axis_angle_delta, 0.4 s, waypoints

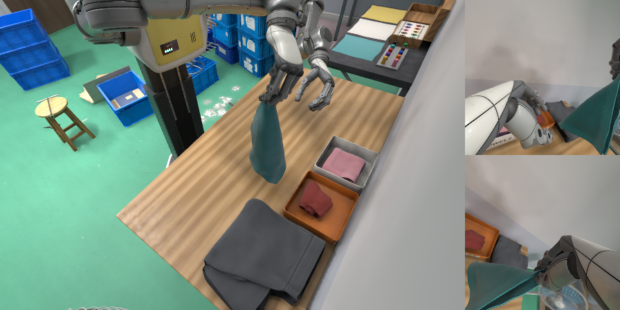R 641 -42 1236, -13 -44 -89, 95 -30 1, 0, tips 17 44 134, 26 58 136, 6 58 134, -11 53 132. L 611 162 1092, 1 -84 -55, -100 -1 0, 38, tips 14 -24 134, 25 -77 136, 6 -78 135, -11 -78 131. Base. Camera 955 -396 1601, -51 36 -78, 64 76 -7

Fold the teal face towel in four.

right position: 0.4 -0.3 0.0; rotation: -0.09 0.27 -0.96 14.1; thumb: 0.2 1.6 -0.6; index: -0.3 -1.2 -0.5; middle: 0.1 -0.3 -0.1
left position: -0.4 -0.4 -0.3; rotation: -0.42 0.09 0.90 2.2; gripper: 3.7; thumb: 0.0 0.0 0.0; index: 0.0 0.0 0.0; middle: 0.0 0.1 0.0; ring: 0.0 0.1 0.0
